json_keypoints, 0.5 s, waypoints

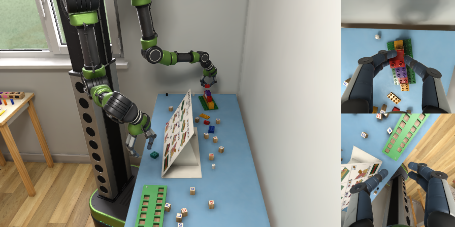R 374 -365 1017, 1 0 -100, -50 -87 0, 43, tips 0 -31 145, 12 30 147, -12 30 147. L 334 582 860, -21 24 -95, 94 30 -13, 19, tips 0 20 144, 12 -11 144, -12 -22 147. Base. Camera 841 -1066 1693, -37 77 -53, 91 42 -3
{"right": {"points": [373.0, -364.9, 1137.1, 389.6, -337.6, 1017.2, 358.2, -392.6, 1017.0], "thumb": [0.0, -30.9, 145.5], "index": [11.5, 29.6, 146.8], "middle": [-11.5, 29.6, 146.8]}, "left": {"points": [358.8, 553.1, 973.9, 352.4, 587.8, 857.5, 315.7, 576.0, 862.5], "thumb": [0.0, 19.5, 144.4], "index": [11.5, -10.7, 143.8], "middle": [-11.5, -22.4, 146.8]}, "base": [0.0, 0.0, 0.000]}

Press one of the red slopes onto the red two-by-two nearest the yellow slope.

{"right": {"points": [372.9, -364.8, 1137.1, 389.7, -337.1, 1017.2, 357.9, -392.9, 1017.0], "thumb": [0.0, -31.1, 145.5], "index": [11.5, 30.5, 147.0], "middle": [-11.5, 30.5, 147.0]}, "left": {"points": [358.8, 553.1, 967.9, 346.1, 586.5, 852.7, 323.3, 579.0, 855.6], "thumb": [0.0, 10.8, 141.7], "index": [11.5, -10.5, 143.8], "middle": [-11.5, -5.7, 141.0]}, "base": [0.0, 0.1, 0.000]}
